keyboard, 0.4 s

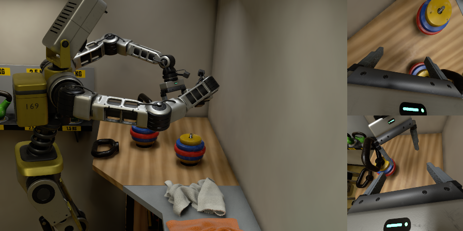R 95 577 1745, -32 59 74, 92 0 40, 110. L 52 633 1840, 27 92 -27, -70 0 -72, 110. Base. Camera 813, 2 34 94, 100 -6 0

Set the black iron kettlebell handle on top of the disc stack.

L> s1 B 0 0 6.3
